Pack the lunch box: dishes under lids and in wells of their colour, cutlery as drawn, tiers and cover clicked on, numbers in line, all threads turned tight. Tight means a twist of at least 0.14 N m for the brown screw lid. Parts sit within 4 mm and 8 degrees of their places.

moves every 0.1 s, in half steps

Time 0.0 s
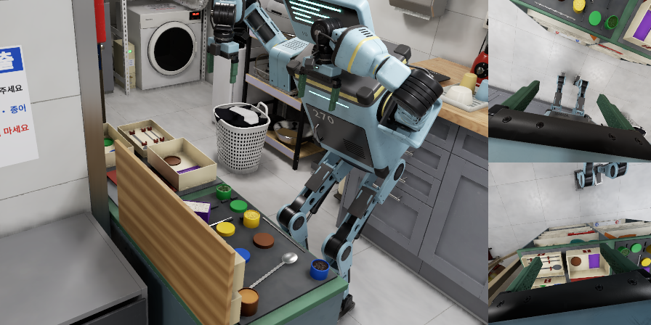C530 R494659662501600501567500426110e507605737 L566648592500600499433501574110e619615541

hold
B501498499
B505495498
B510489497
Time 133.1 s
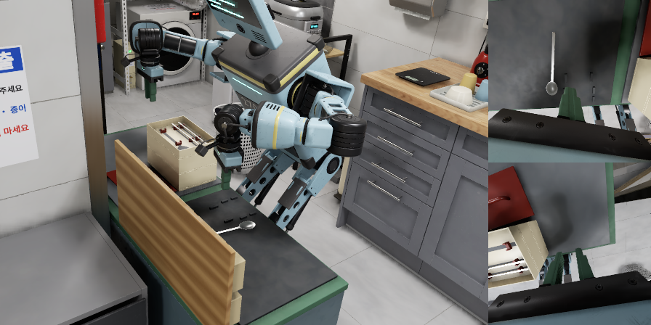C530 R432683661500600501441500581024e418647735 L501701549501600499468501595000e577644533

hold
L505514489500496500522
L510532473500492500500
L516556454500488500500
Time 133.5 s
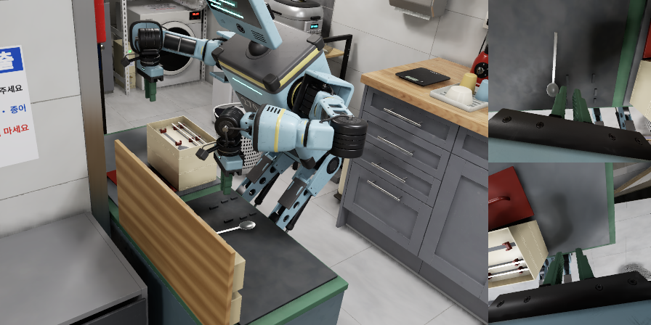C530 R432683661500600501441500581024e418647735 L502703548501600499466501594013e578646533

L519570444500486500500
L517562451500488500500
L512542465500490500500
L507520483
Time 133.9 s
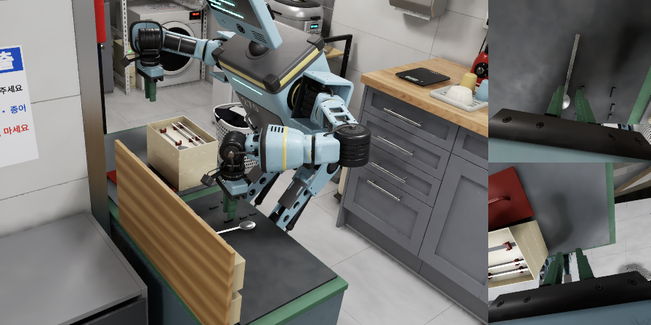C530 R432683661500600501441500581024e418647735 L505715537501600500458500591022e582651533

L502508496
L500500500
hold
L500502500
L500514500
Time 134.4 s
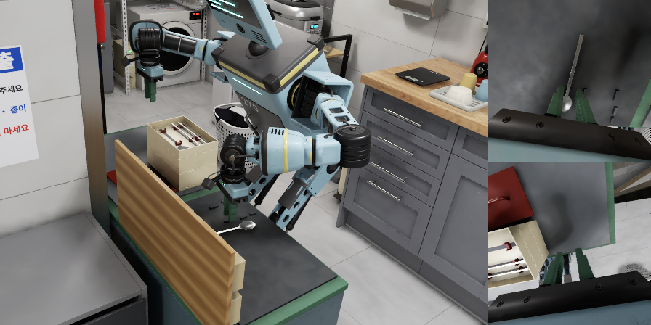C530 R432683661500600501441500581024e418647735 L506717536501600500457501590022e582652533

L498532501
L498550501e489506498
L501558502e487510499
L500544500500500500500
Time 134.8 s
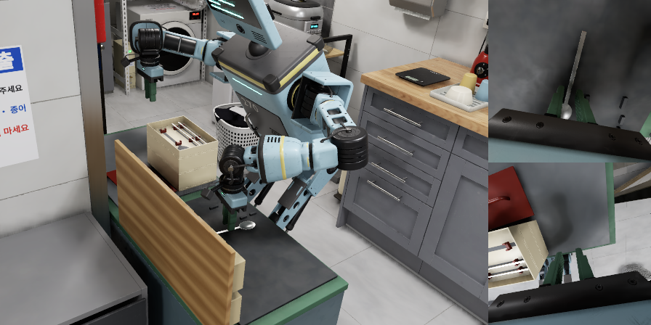C530 R432683661500600501441500581024e418647735 L505727536501600500457501590022e580653533

L500526500
L500512500
hold
hold
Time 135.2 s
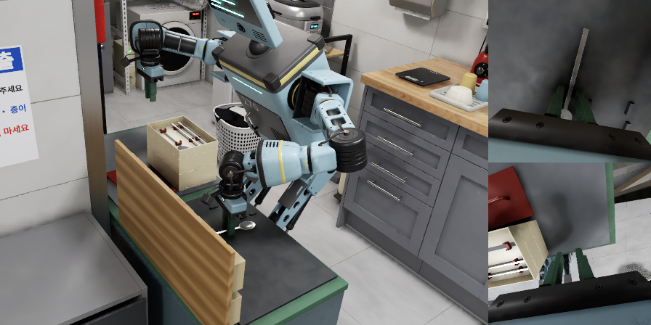C530 R432683661500600501441500581024e418646735 L505730536501600500457501590022e580655532

L500504500500500500478
hold
hold
hold
L501500502
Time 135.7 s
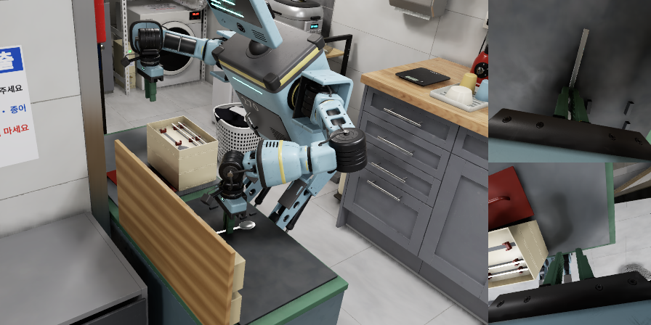C530 R432683661500600501441500581024e418646735 L505730536501600500457501590007e580655532

L496486508
L487468519
L472442540
L460426561
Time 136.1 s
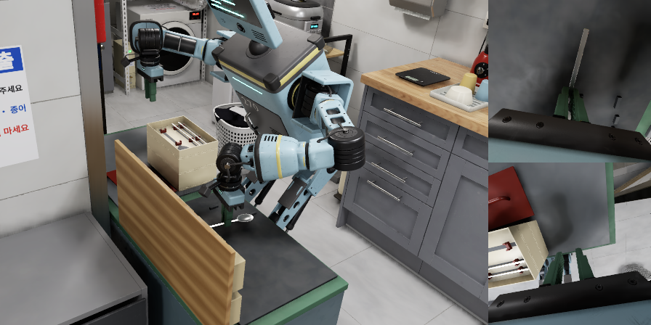C530 R432683661500600501441500581024e418646735 L503723541501600500457501590007e578653532

L450418578500506500500
L447420584502514499500
L445420585502528499500e427450511
L445418585500544500500
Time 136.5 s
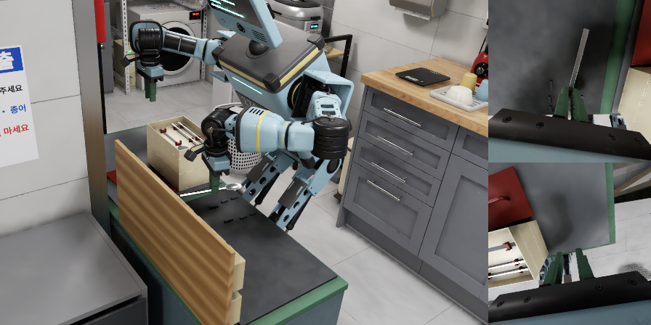C530 R432683661500600501441499581024e418647735 L492706558501600500467501594007e564645533

L445418585500556500500
L445422585500560500500
L444430587502564499500e417462532
L440440592502566499500e413464540
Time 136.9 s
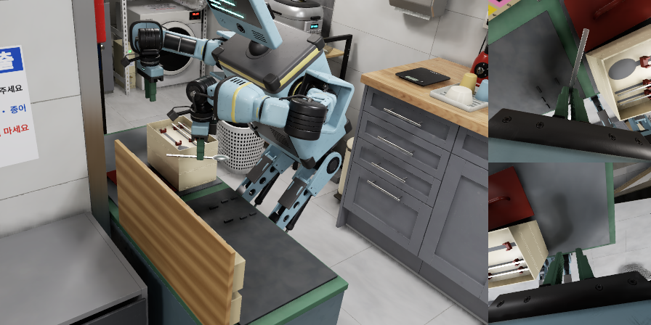C530 R432683661500600501441499581024e418647735 L480689576501600499510501599007e547636539

L436460600501570502500e406476547
L434480604501574502500e403486554
L434498604500576500500
L438510596500572500500
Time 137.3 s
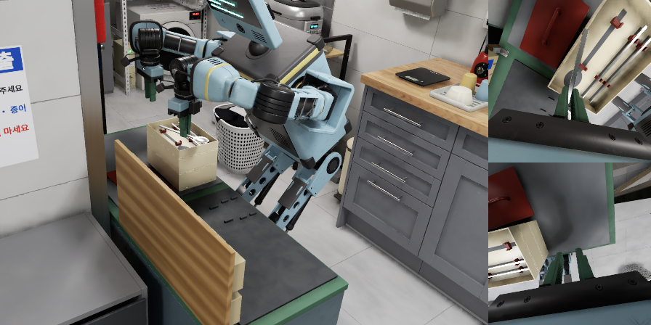C530 R432683661500600501441499581024e418647735 L466684598502600499560500580007e526632551

L451528576501556502500
L467540550501536502500
L483536524501518502500
L495524506e495504503
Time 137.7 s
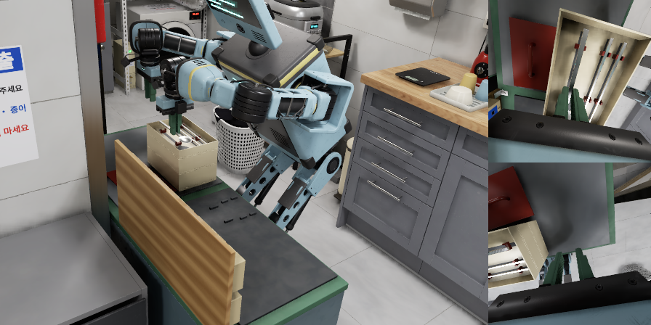C530 R432683661500600501441500581024e418647735 L459691611501600499581499558007e515637558

L500512500e503498498
hold
hold
hold
L499502498
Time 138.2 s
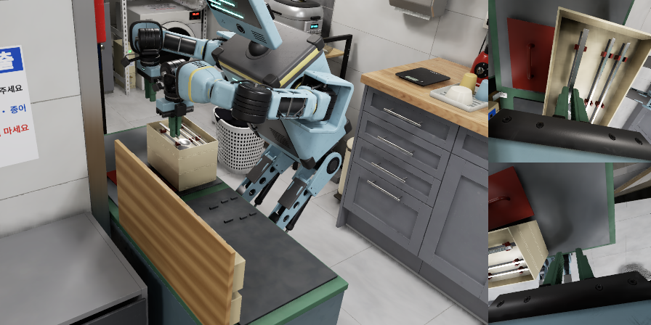C530 R432683661500600501441500581024e418647735 L459692611501600500581500558007e515637558

L499506498501500502500
L500510500
L500512500
L500512500
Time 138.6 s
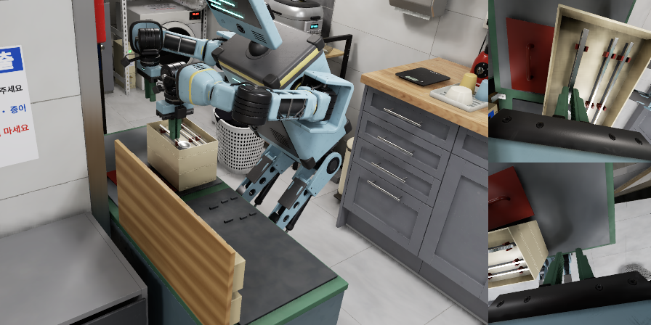C530 R432683661500600501441500581024e418647735 L458694610500600500581500558007e516638558

L500512500
L500510500
L500506500
hold
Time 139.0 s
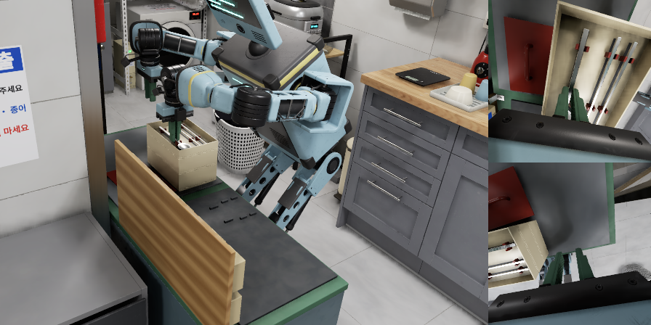C530 R432683661500600501441500581024e418647735 L458696610500600500581500558007e515639558

hold
L502500499500500500512
hold
L500500500
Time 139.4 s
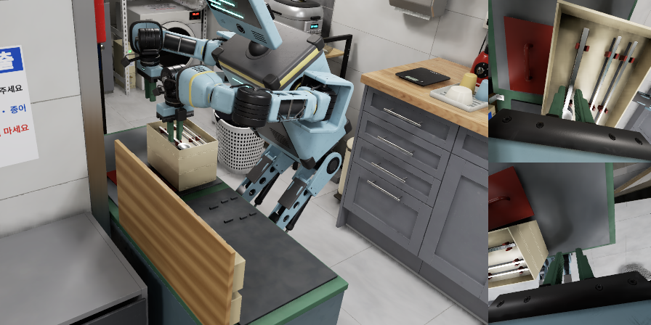C530 R432683661500600501441500581024e418647735 L459696610500600500581500558019e516639557

hold
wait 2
L499482498
L494462495
L475446486500498500500
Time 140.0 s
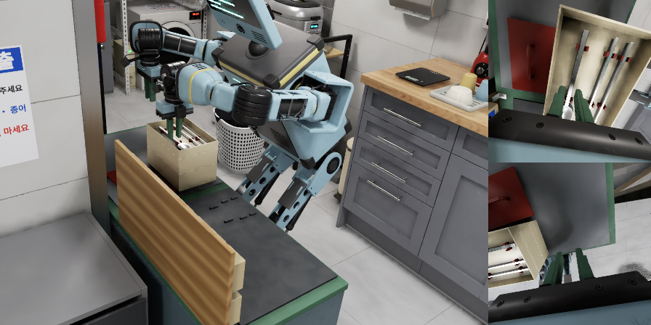C530 R432683661500600501441500581024e418647735 L458692610500600500581500558019e516638558

L456446473
L435476458500496500500e480490524
L424516451500496500500
L428560453498496501500
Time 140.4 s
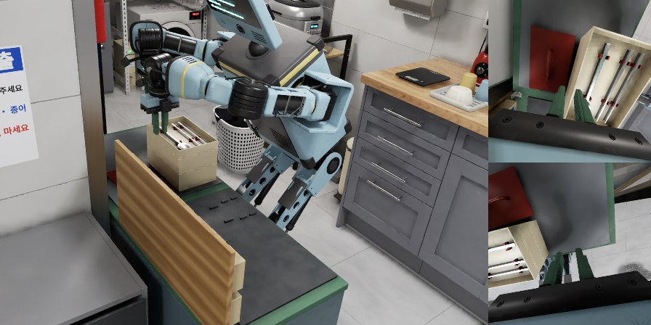C530 R432683661500600501441500581024e418647735 L445687602500600500580499560019e512636562

L439590460497496500500
L450606467
L456604473498498501500e477556519
L470582479e483542514
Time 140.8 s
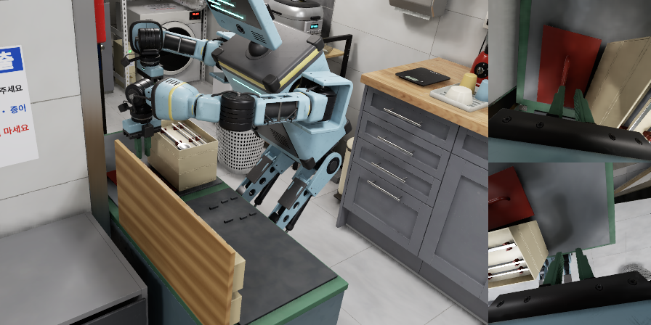C530 R432683661500600501441500581024e418647735 L434707595501600500578499562019e506649567

L482554488e488528511
L492530496e498514504
hold
hold
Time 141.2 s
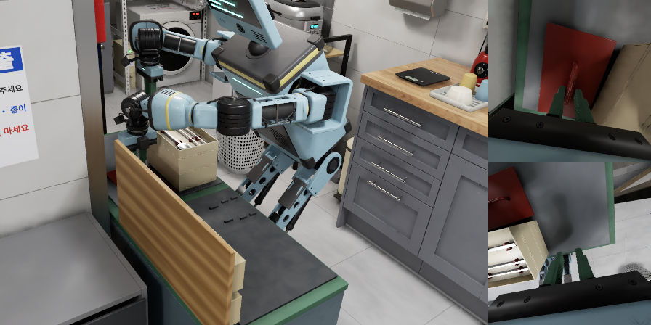C530 R432683661500600501441500581024e418647735 L432715593500600499578500562019e504652568

hold
L500504500500500500517
L501506502
L503512500
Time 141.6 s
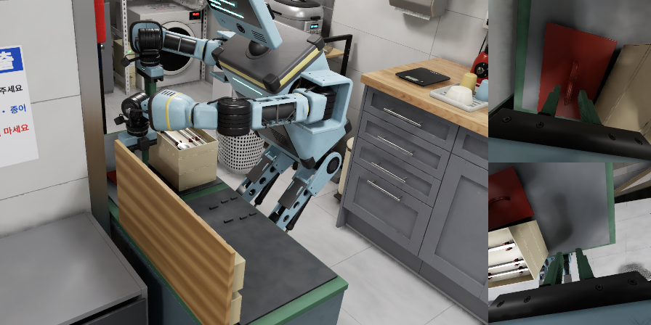C530 R432683661500600501441500581024e418647735 L432715594500600499578500562036e504653568

L503516500
L501520502500498500500
L501522502
L500528500
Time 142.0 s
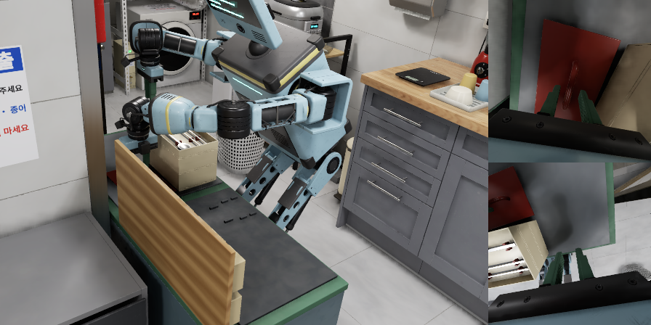C530 R432683661500600501441500581024e418647735 L432719594500600499578500563036e504655568

L500532500
L500532500
L500526500
L500518500
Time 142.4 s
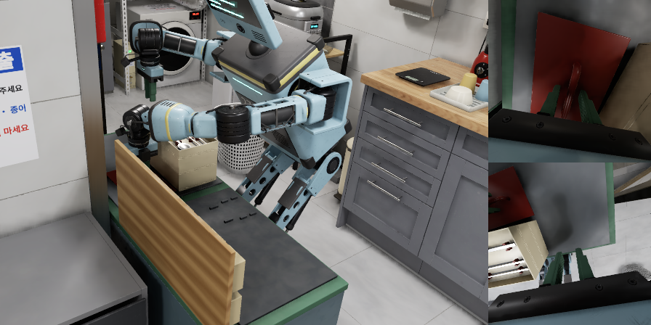C530 R432683661500600501441500581024e418647735 L432725594501600499578500563036e504659568

L500510500
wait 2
L500500500
hold
L500500500500500500464
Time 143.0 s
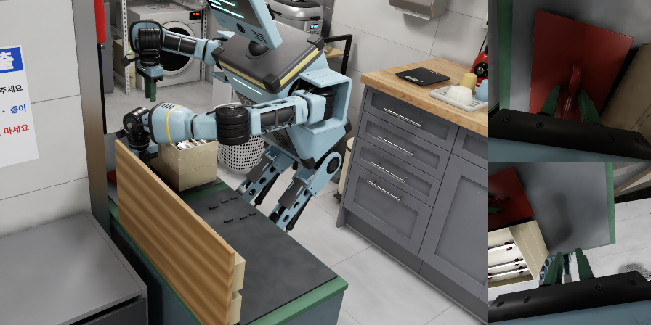C530 R432683661500600501441500581024e418647735 L432727594500600499578500563036e504659568

hold
hold
hold
hold
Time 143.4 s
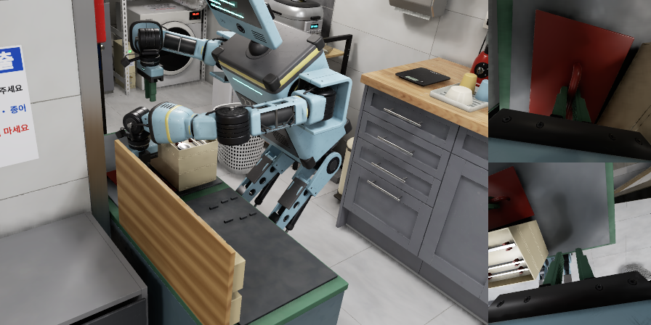C530 R432683661500600501441500581024e418647735 L432727594500600499578500563011e504659568

hold
L500496500
L500482500
L497458500
L496422498e500454500
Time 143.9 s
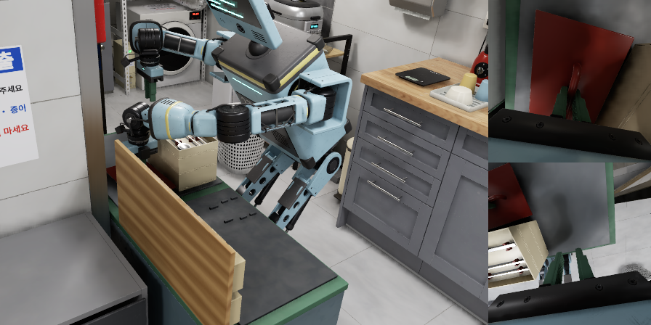C530 R432683661500600501441500581024e418647735 L432721594500600499578500563011e504657568

L495394496e500440503
L494376495e500434507
Re501498502 L495374496e501438512
L499376498e500440514
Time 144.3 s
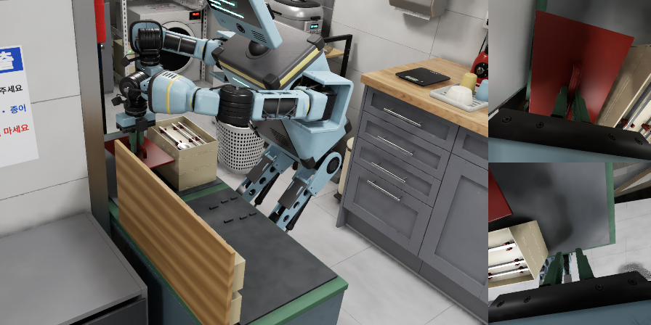C530 R432683661500600501441500581024e418646735 L431695593500600499578500563011e504644569

L507390507e504448512
L530418525500502500500e520452493
L559452544500504500500e532464472
L583486561e535484460
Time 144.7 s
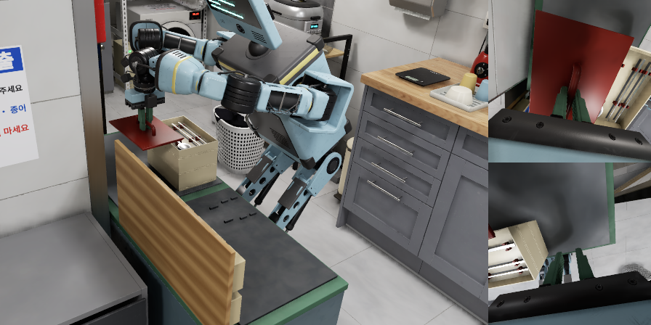C530 R432683661500600501441500581024e418647735 L437681598500600499579501562011e508634568

L595500572502504499500e538486461
L599512574502504499500e533490467
L594512570502504499500e524496475
L573508554502504499500e515494487
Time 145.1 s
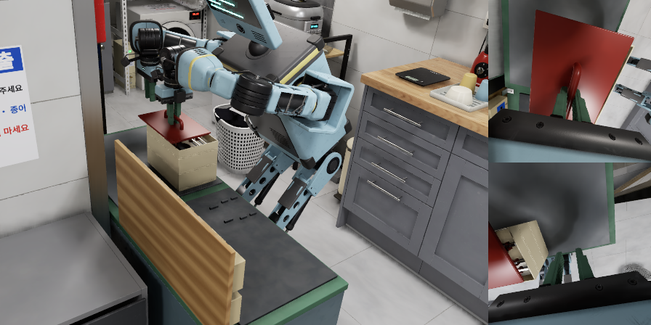C530 R432683661500600500441500581024e418646735 L459682614500600499581501559011e515632561

L547508535
L522504517
hold
L501500502
hold
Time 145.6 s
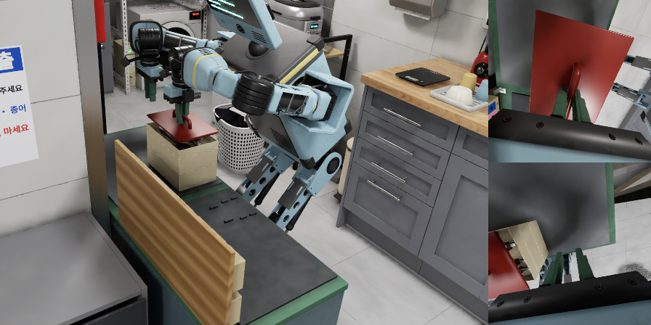C530 R432683661500600501441500581024e418647735 L464683617500600500581500559011e516631560

L500502500
L499510498
L499520498
L499528498
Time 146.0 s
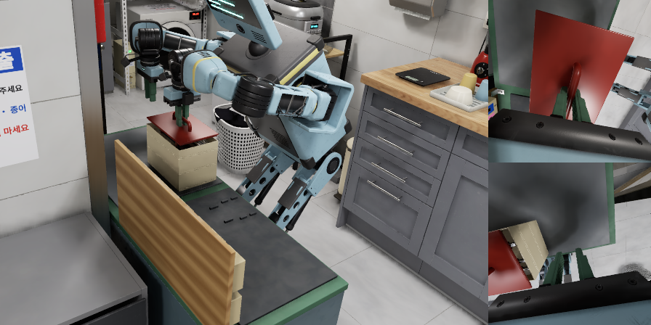C530 R432683661500600501441500581024e418647735 L464686617500600500581500559011e516633560

L499530498
L500524500
L500514500
L500508500498500501500
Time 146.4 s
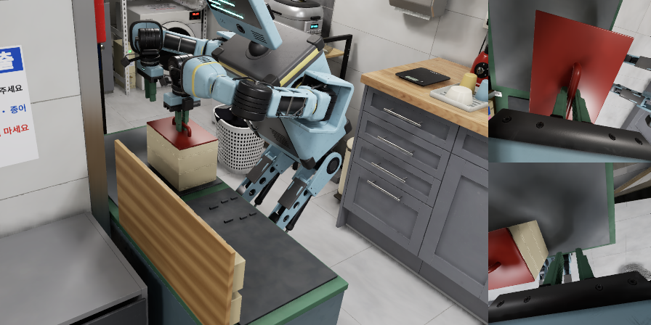C530 R432683661500600501441500581024e418647735 L463690617500600500581500559011e515635559

L500506500
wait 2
L500514500
L500520500
L500528500
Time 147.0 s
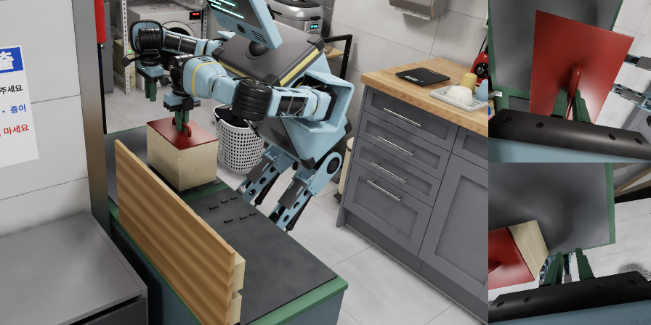C530 R432683661500600501441500581024e418647735 L463690617499600499581501558011e515635559

L500532500
L500534500
L500534500500500497500
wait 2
L500520500e497502502
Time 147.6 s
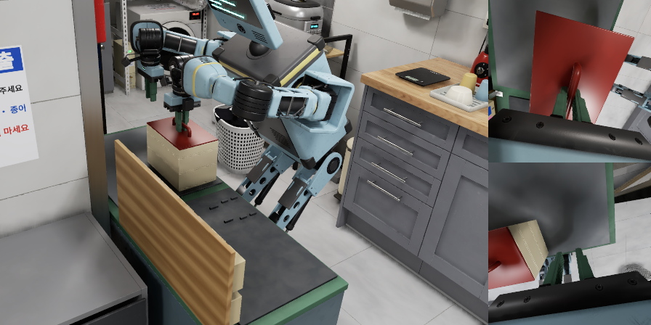C530 R433683661500600501441500581024e418647735 L463690617499600499581502558011e515636559

L500506500
L500500500
L500496500
hold
hold
L500500500500500500500
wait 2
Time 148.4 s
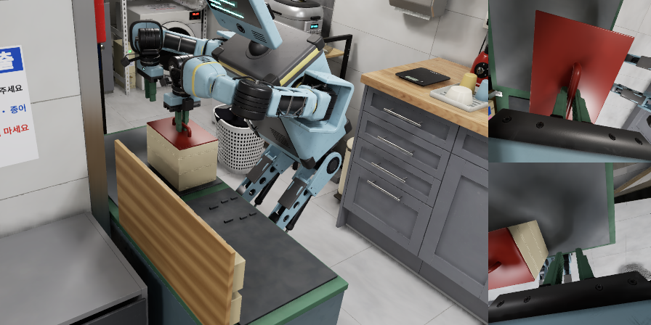C530 R432683661500600501441500581024e418646735 L463690617500600499581501558011e515635559

hold
L500500500500500500533
hold
hold
hold
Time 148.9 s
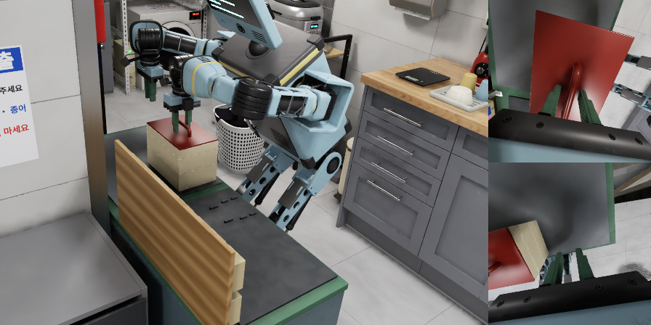C530 R432683661500600501441500581024e418646735 L463690616500600499581501558041e515635559

hold
hold
L500496500
L500484500
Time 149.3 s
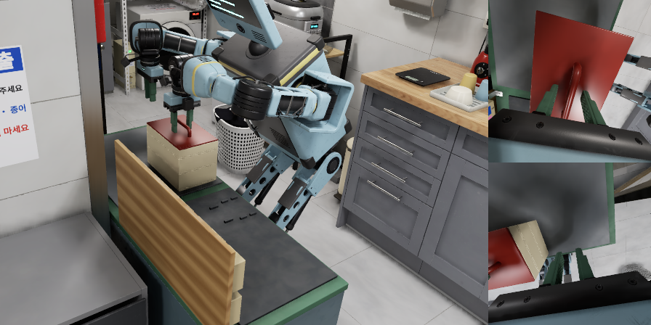C530 R432683661500600501441500581024e418646735 L463689616500600499581501558044e515635559

L500468500
L502450499
L507442490
L521448470
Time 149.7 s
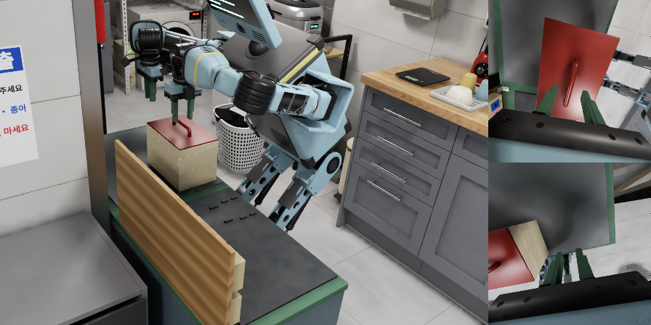C530 R432683661500600501441500581024e418646735 L464679615499600499581501558044e517631559

L536460450e547482466
L551472430e567486452
L559480421
L560484418
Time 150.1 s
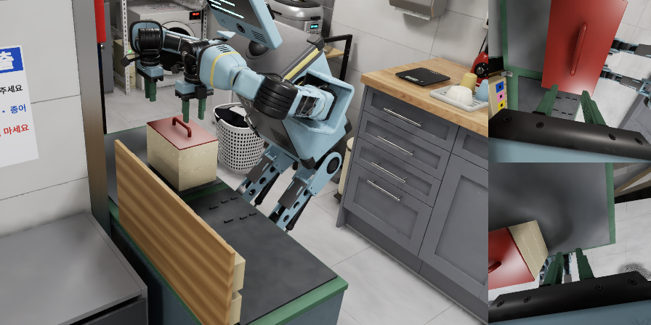C530 R432683661500600500441500581024e418646735 L475673600499600499581501558044e530628550

L551486430
L537490449
L524496471
L511498487
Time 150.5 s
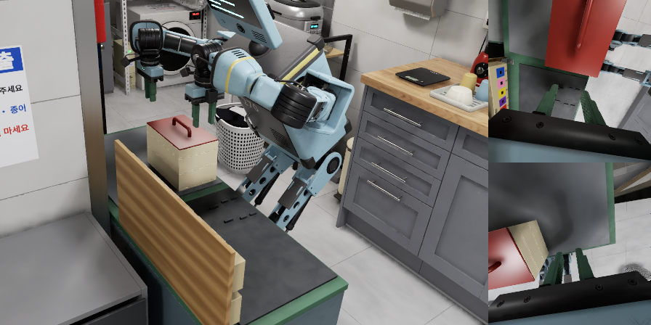C530 R432683661500600501441500581024e418646735 L482671590499600499581501558044e541630543

hold
hold
hold
hold
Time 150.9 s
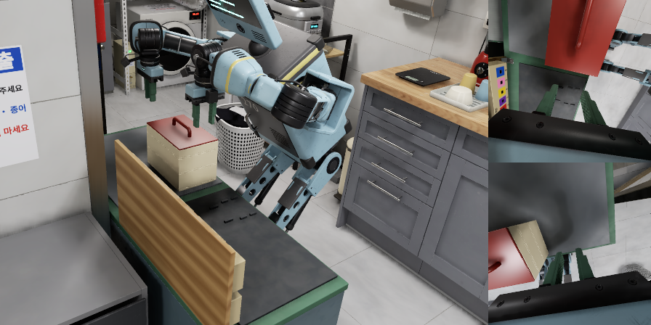C530 R432683661500600501441500581024e418646735 L482671590500600499581501558044e542630543

hold
hold
hold
hold
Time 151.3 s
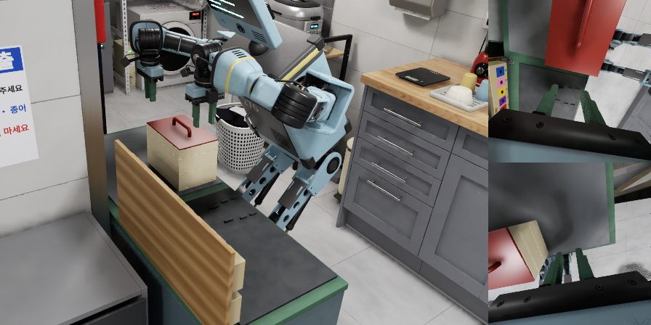C530 R432683661500600501441500581024e418646735 L482671590500600499581501558044e542630543

done
